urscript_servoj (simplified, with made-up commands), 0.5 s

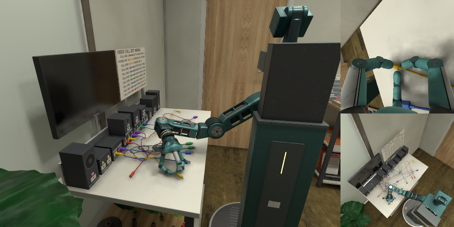R joints -108 51 52 79 -109 99, -245 416 11, -48 -33 -82, 68 46 -58, 21, tips 0 -18 137, 17 10 136, -16 9 136. Torso joints 487. Base. Camera -899 275 535, 91 23 -35, 24 -97 -1
servoj([-1.8801, 0.8877, 0.9140, 1.3739, -1.9026, 1.7353])
rq_move(218)
set_thumb([0.000, -0.018, 0.137])
set_index([0.017, 0.010, 0.136])
set_middle([-0.016, 0.009, 0.136])
set_torso([0.487])
set_base([0.000, 0.000, 0.0000])

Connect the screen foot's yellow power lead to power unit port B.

servoj([-1.8807, 0.8861, 0.8973, 1.3670, -1.8980, 1.7148])
rq_move(245)
set_thumb([0.000, -0.011, 0.137])
set_index([0.010, 0.006, 0.136])
set_middle([-0.010, 0.006, 0.136])
set_base([0.000, 0.000, -0.0006])
